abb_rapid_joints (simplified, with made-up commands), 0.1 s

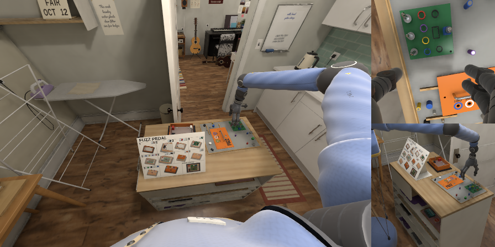R joints 92 47 -119 74 -65 9 -51, 844 -513 109, -3 0 -100, -98 18 3, 109, tips 0 -67 177, 15 65 178, -15 65 178. Torso joints 874. Base. Camera 138 -19 870, 68 -9 -73, -13 -99 0
MoveAbsJ [92.0,47.0,-119.3,74.3,-64.7,9.1,-51.0], v10, fine, tool0;
g_MoveTo 109.3;
Set_thumb [0.0,-66.5,176.9];
Set_index [15.2,65.3,178.0];
Set_middle [-15.2,65.2,178.3];
Set_torso [874.3];
Set_base [0.0,0.0,0.0];

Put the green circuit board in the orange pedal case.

MoveAbsJ [91.9,47.7,-120.4,71.5,-64.4,10.1,-56.7], v300, fine, tool0;
g_MoveTo 109.8;
Set_thumb [0.0,-67.2,177.0];
Set_index [15.2,65.4,178.6];
Set_middle [-15.2,65.6,178.3];
